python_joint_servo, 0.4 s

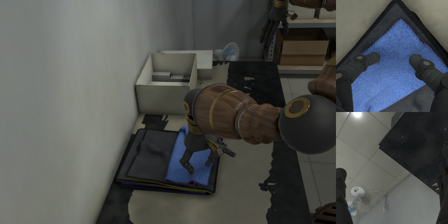R joints 48 0 47 0 -95 -90, 699 -237 889, 0 0 -100, 0 100 0, 126, tips 0 -75 145, 23 74 147, 0 74 147, -23 74 147. L joints -24 60 99 59 -71 -90, 345 524 809, 0 -2 -100, 14 99 -2, 40, tips 0 34 145, 23 -102 130, 0 -24 146, -23 -102 129. Torso joints 832. Camera -187 958 1511, 69 -43 -58, -58 -81 -8
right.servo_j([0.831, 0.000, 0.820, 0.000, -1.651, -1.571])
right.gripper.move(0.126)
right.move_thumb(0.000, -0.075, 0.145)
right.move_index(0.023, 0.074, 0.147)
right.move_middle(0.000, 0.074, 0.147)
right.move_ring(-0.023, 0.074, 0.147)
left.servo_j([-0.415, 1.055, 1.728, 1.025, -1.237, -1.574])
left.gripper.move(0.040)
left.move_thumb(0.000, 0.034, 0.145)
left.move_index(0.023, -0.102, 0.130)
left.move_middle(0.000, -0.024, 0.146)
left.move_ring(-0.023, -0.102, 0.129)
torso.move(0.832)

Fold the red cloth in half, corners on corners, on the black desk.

left.servo_j([-0.399, 1.022, 1.750, 0.990, -1.256, -1.283])
left.gripper.move(0.035)
left.move_thumb(0.000, 0.027, 0.145)
left.move_index(0.023, -0.103, 0.129)
left.move_middle(0.000, -0.026, 0.146)
left.move_ring(-0.023, -0.103, 0.130)
